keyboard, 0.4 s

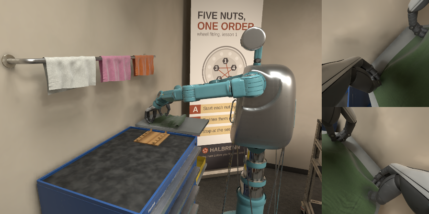R 24 465 1591, -2 100 1, -96 -2 28, 22, tips 15 31 123, 21 67 125, 4 69 125. L -75 465 1416, -2 100 2, 87 3 -49, 0, tips 16 -42 123, 22 -54 124, 5 -52 123. Base. Camera 1439, 0 24 97, 100 1 0

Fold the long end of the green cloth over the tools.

R> d2 s1 x22 thumb 1 12 -4 index 0 -9 -3 middle 0 -7 -1
